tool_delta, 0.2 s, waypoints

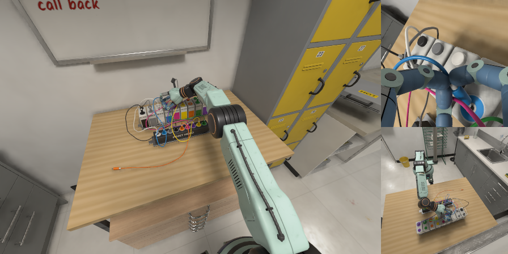R -174 494 724, -85 49 17, 52 82 23, 2, tips 0 -2 132, 12 7 132, -10 5 132. Base. Camera 647, 0 70 72, 100 0 0

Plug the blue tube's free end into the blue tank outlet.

R497506503500500500498t500504497i496497497m503499498 B500500500
